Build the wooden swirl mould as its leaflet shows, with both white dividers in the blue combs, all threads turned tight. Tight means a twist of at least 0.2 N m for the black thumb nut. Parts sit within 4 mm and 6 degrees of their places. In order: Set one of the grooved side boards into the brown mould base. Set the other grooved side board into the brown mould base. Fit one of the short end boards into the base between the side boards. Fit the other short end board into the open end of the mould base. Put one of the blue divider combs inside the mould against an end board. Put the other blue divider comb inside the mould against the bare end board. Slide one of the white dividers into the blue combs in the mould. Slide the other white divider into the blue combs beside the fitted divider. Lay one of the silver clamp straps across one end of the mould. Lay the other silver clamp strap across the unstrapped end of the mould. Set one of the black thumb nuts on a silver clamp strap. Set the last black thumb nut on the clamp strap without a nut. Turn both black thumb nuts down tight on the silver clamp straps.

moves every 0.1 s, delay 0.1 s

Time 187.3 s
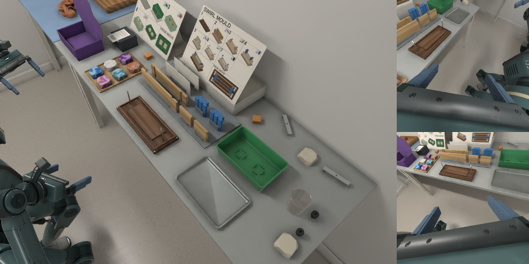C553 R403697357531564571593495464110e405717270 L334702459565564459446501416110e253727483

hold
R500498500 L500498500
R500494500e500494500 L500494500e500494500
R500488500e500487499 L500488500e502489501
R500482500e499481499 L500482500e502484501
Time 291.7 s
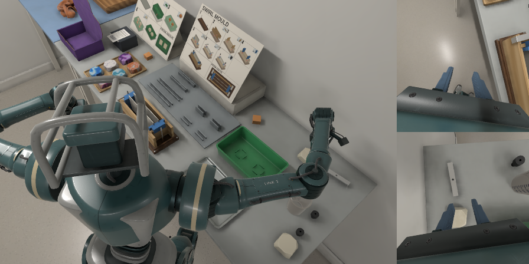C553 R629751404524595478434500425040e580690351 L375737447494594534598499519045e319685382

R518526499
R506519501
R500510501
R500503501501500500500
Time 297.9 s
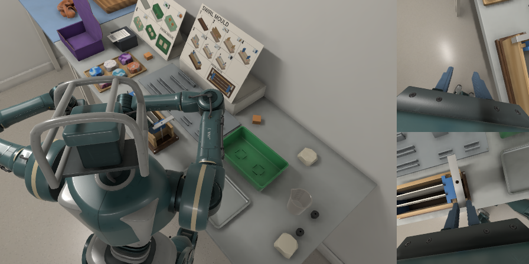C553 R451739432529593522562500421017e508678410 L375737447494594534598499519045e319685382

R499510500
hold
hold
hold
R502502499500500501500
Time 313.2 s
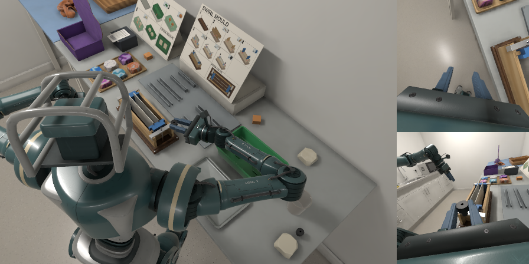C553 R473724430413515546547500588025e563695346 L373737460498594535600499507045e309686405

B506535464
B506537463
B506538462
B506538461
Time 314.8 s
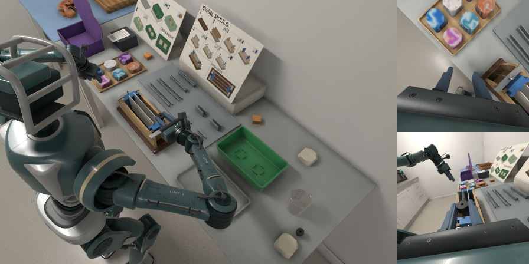C553 R460724439437516576577500564025e512695328 L380737506511594533595499469045e299686477

B501506494
hold
hold
hold
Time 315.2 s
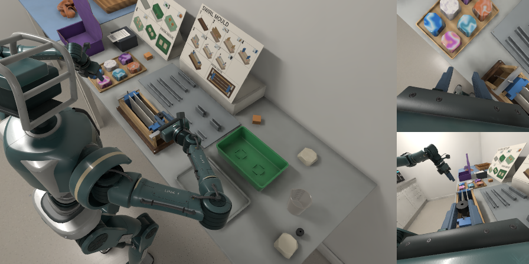C553 R460724439438516577578500563025e511695327 L380737507512594532594499467045e300686479

hold
hold
R498505501 L501500503499496500500
R497512502 L502500508498491499500
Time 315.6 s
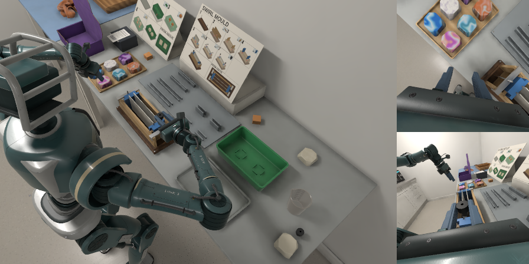C553 R460724439438516577578500563025e511696328 L381737508511594532595499469045e300686480

R497521503 L504501515496484498500
R498527503 L505501520494478498500
R498524501 L507500523493473497500
R499517500500501500500 L508500524493470497500
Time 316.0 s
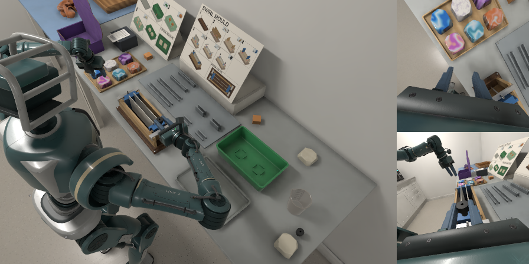C553 R459734441438515577578500563025e510702330 L383737516506596527600494500045e307685484

R500508500 L507500524493469497500
L507501524493469497500
L507501524493470497500
L508500524493470497500e522497510
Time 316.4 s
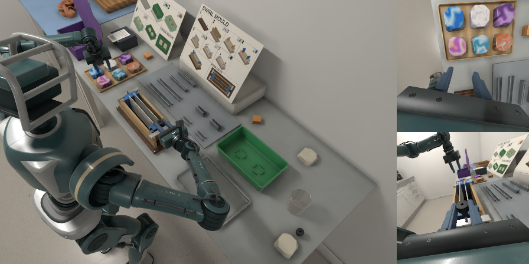C553 R459736441439515578578500562025e510704330 L386738526500599516589493545045e316685490

L508499524493470497500e522497509
L509500524493470496500e524496509
L509500523493471497500e524498508
L508500521494474497500
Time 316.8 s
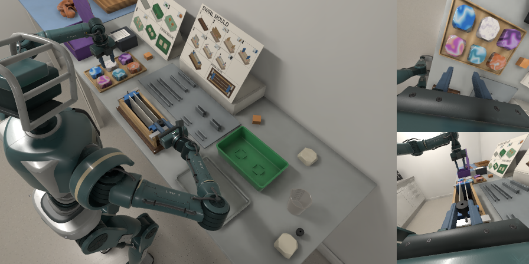C553 R459736441439515578578500562025e510704330 L390737536500600504560497580045e326684494

L506500516496481498500
L503500510498489499500
L501500504499495499500
L500500501
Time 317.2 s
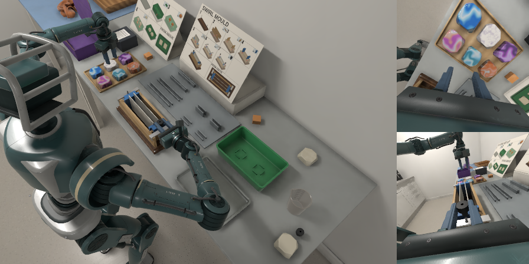C553 R459736441439515578578500562025e510704330 L392737541502600500543499590045e331684495

hold
hold
R500503499
R500505499500499501500
R500507499
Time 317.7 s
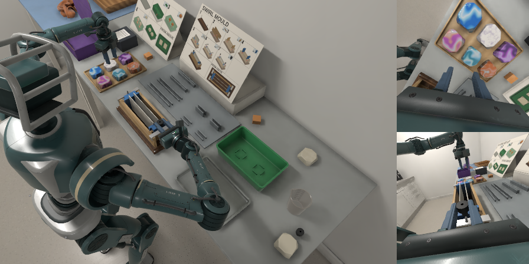C553 R459737440439515577578500562025e510704330 L391737541502600500543499590045e331684495

R500507500
R500507500
R500508500
R500507500
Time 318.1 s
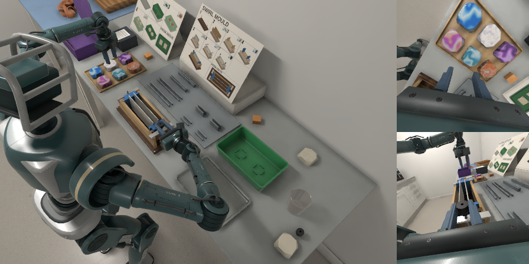C553 R459740440438515577578501563025e509706330 L391737541502600500543499590045e331684495

R500505500
hold
R500503500499500500500
hold
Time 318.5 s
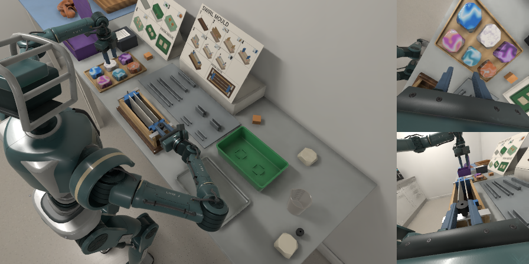C553 R459741440438515577578501563025e509707330 L391737541502600500543499590045e331684495

hold
R500503500499500500512
hold
hold
hold
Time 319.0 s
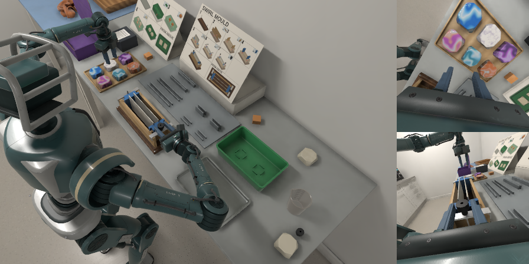C553 R459742440438515577578501563037e509707331 L391737541502600500543499590045e331684495

R500498500
R500493500
R501486500
R505474498499502500500e503480494
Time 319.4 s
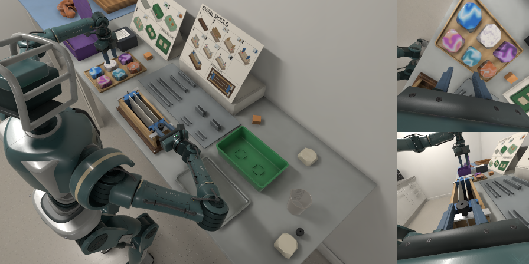C553 R459740440438515577578501563037e510705330 L391737541502600500543499590045e331684495

R511465496498503500513e504469489
R524463492495506500500e501464480
R536466488492510500500
R542468485491512500500
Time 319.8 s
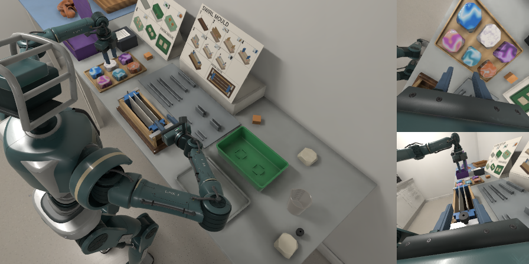C553 R466726438444520580582504557050e510691322 L391737541502600500543499590045e331683495

R543470484491512501500
R543471484490512501500
R545472482490512501500
R546474480490513501500
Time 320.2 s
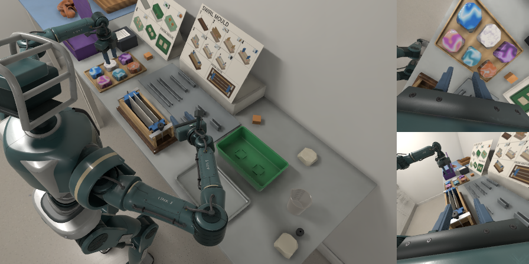C553 R484713431458531586591512540050e504681309 L391737541502600500543499590045e331684495

R546477479490513501500
R547479478490513501500
R547482476490514501500
R547485473490514501500
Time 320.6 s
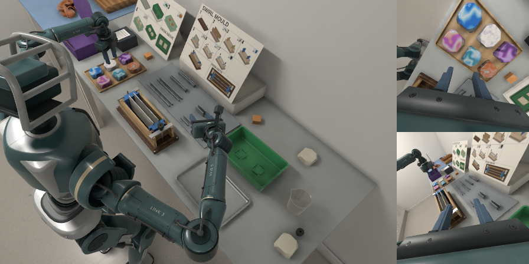C553 R504704421474543587596518520050e500683301 L391737541502600500543499590045e331684495

R547488471490514501500
R547491470490513500500
R546495469490513500500
R545499468490514501500
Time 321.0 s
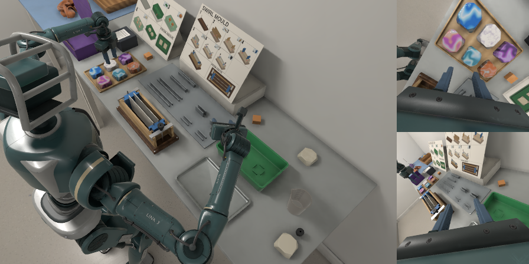C553 R524699409491555583598520498050e497685297 L391737541502600500543499590045e331684495

R545502466491514501500
R544506465491513501500
R542509464490513500500
R541511463490513500500
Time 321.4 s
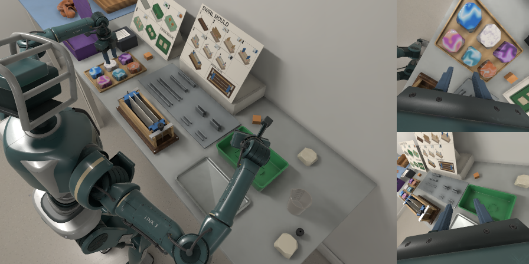C553 R543701394506566575595520475050e496686296 L391737541502600500543499590045e331684495

R540514462491512501500
R539516462491512501500
R537518462491512500500
R536520461491512500500
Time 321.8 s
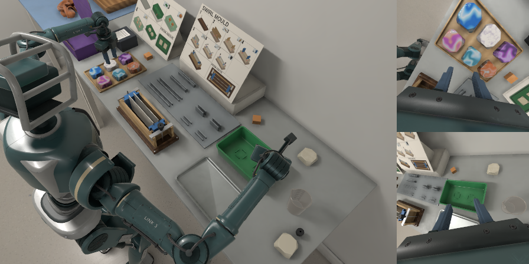C553 R561707378517576563588516456050e497685296 L391737541502600500543499590045e331684495

R535521461491512501500
R534522461491512501500
R532523460491512500500
R531524460491512500500
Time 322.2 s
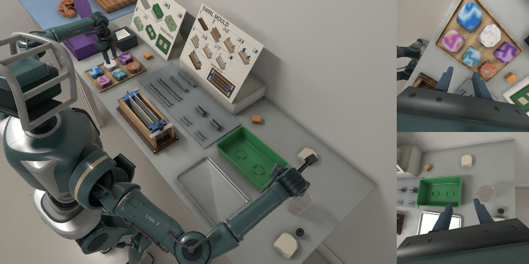C553 R576716361526583549579511439050e498685298 L391737541502600500543499590045e331684495

R530526461492511500500
R527531464493510500500
R524537468493509500500
R519543475494507500500
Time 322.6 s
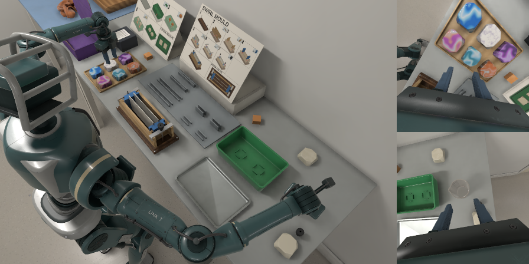C553 R588729344532588534568504427050e501684302 L391737541502600500543499590045e331684495

R514547482496505500500
R508548489498503500500
R504544494499502500500
R502532498
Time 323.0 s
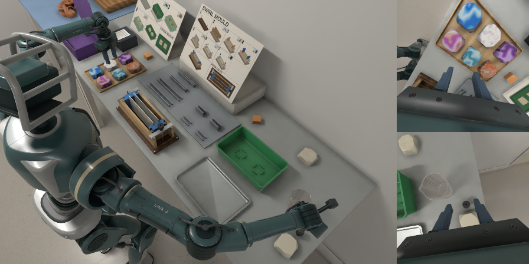C553 R594749338534590528563500422050e504686307 L391737541502600500543499590045e331684495

R501520500
R500509501
hold
hold
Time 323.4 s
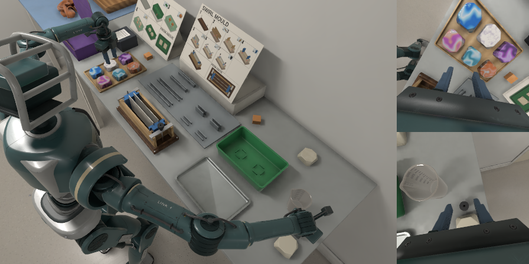C553 R594756337534590527562500422050e505687309 L391737541502600500543499590045e331684495

R498505500500500501500
R497512499500501502500
R497520498
R498525498501501501500
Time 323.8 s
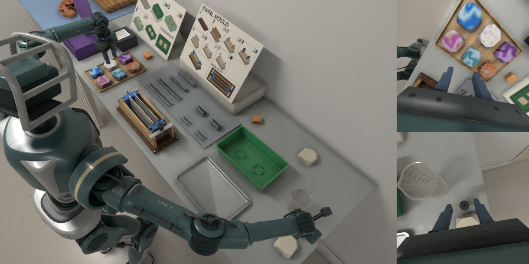C553 R593759337533590527562501421050e505689310 L391737541502600500543499590045e331684495

R499522499
R499515500
R499508500
hold
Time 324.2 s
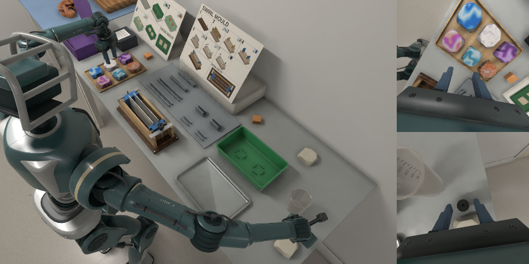C553 R593768337533590528561502421050e506691312 L391737541502600500543499590045e331684495

hold
hold
R500500500500500500460
R500500500500500500460
R500500500500500500460
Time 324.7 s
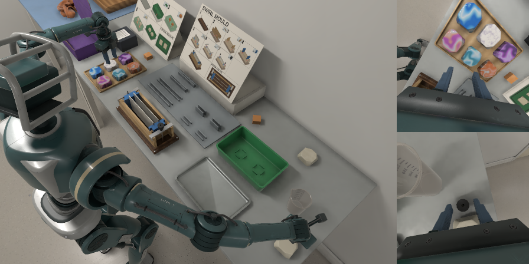C553 R593768337533590528561502421041e506691312 L391737541502600500543499590045e331684495

R500500500500500500464
hold
hold
R500496500
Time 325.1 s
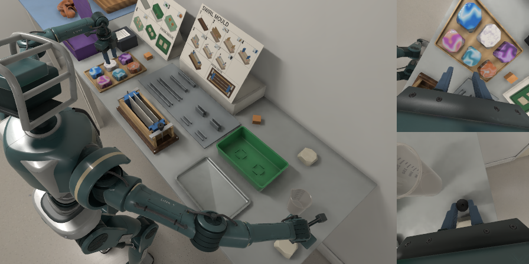C553 R593768337533590528561502421025e506691312 L391737541502600500543499590045e331684495

R501490500
R499478502500499500500
R495465506500498500500
R487460513500497500500
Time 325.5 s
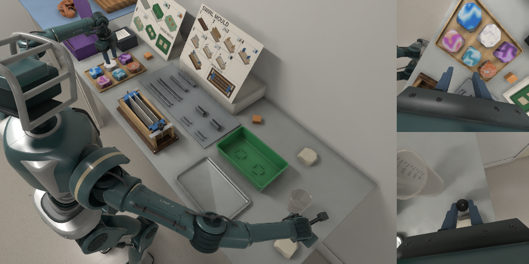C553 R593761337532590528562502421025e504688308 L392737541502600500543499590045e331684495

R477464522500494500500
R468474530500492500500
R463484535500491500500
R460492537500490500500
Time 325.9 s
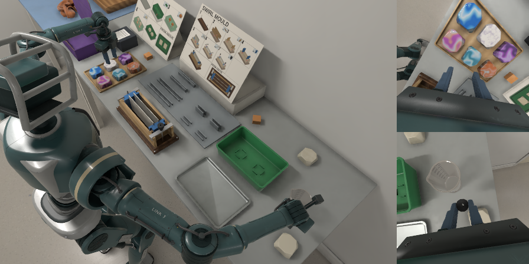C553 R581748348530590530569501427025e498687298 L391737541502600500543499590045e331684495

R459495538500489500500
R458496538500489501500
R458496538500489501500
R459495538500490500500
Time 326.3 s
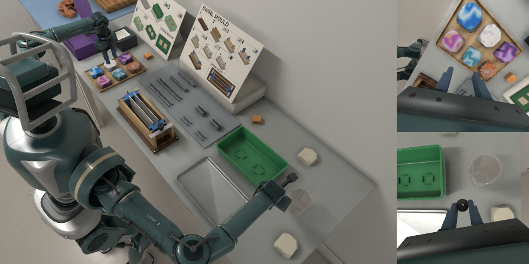C553 R564745364525590534579501439025e495687295 L391737541502600500543499590045e331684495

R459496538500490500500
R459496539500489501500
R459496539500488501500
R459495539501489500500
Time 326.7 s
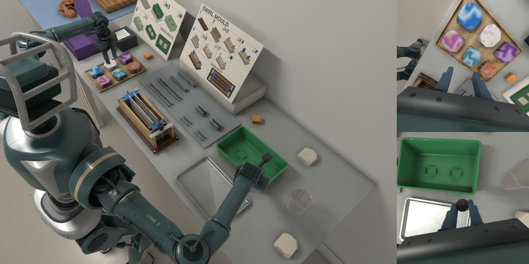C553 R546743380520591537588500452025e497687297 L391737541502600500543499590045e331684495

R458495538501489500500
R458495538500489501500
R459495538500489500500
R459495538500489500500
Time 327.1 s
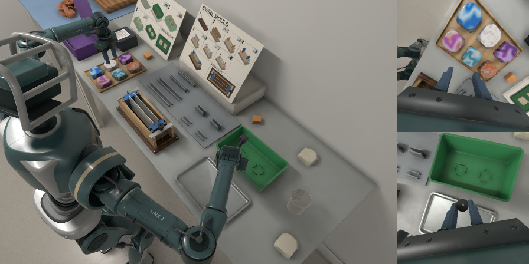C553 R528741396514591540594500467025e502686304 L391737541502600500543499590045e331684495

R458495538501488501500
R457495538501488501500
R458495538500489500500e514473537 Le500501500
R458495538500489500500e513468542
